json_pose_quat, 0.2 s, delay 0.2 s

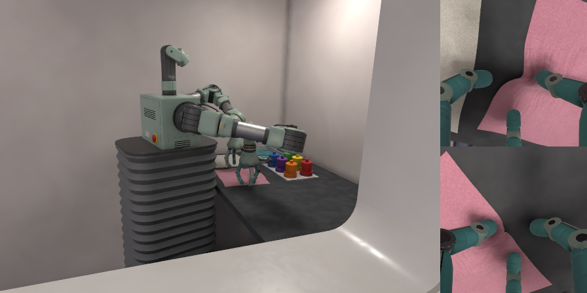R 328 -185 895, 0 -1 -100, -99 -13 0, 44, tips 0 -30 147, 26 15 147, -26 15 147. L 399 33 914, 0 1 -100, 56 -83 -1, 56, tips 0 37 146, 31 -18 146, -31 -18 146. Base. Camera -479 -1257 1396, 50 83 -24, 86 -52 1
{"right": {"position": [0.328, -0.185, 0.895], "rotation": [0.003, 0.752, -0.659, 0.002], "gripper": 0.044, "thumb": [0.000, -0.030, 0.147], "index": [0.026, 0.015, 0.147], "middle": [-0.026, 0.015, 0.147]}, "left": {"position": [0.399, 0.033, 0.914], "rotation": [0.005, -0.957, -0.290, -0.002], "gripper": 0.056, "thumb": [0.000, 0.037, 0.146], "index": [0.031, -0.018, 0.146], "middle": [-0.031, -0.018, 0.146]}, "base": [0.000, 0.000, 0.000]}

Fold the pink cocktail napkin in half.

{"right": {"position": [0.328, -0.185, 0.893], "rotation": [0.004, 0.752, -0.659, 0.002], "gripper": 0.047, "thumb": [0.000, -0.031, 0.147], "middle": [-0.029, 0.015, 0.148]}, "left": {"position": [0.401, 0.037, 0.902], "rotation": [0.003, -0.963, -0.271, -0.004], "gripper": 0.058, "thumb": [0.000, 0.037, 0.147], "index": [0.032, -0.019, 0.147], "middle": [-0.032, -0.019, 0.147]}}
